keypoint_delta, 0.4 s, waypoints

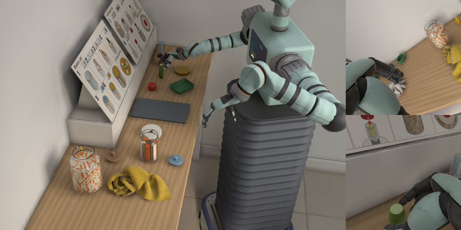R -37 1308 2104, -63 70 -33, -46 1 89, 22, tips 13 15 105, 13 63 106, 5 36 62. L 167 949 1190, 0 100 0, 98 0 19, 81, tips 13 10 103, 18 -89 104, 3 -90 105. Base. Camera 1383, 1 61 79, 100 -2 0

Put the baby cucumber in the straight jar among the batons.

R455465476584560551588559542t500499500i500500500m500500500 L499500500 B500500500
